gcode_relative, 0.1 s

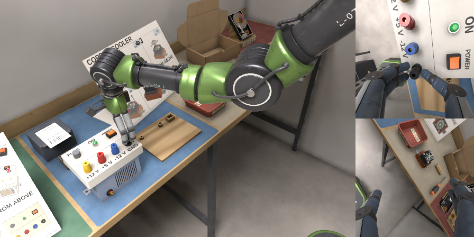R 491 -79 217, 57 14 -81, 80 -30 51, 126, tips 0 -75 146, 12 74 147, -12 74 147. L 588 530 146, -24 2 -97, 97 -8 -24, 21, tips 0 20 145, 12 -18 146, -12 -18 146. Base. Camera -30 727 703, 66 -41 -63, -57 -82 -7

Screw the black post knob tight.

T2 G91 G1 X0.2 Y0.6 Z-0.6 A-0.1 B-0.1 C1.9 S21.6
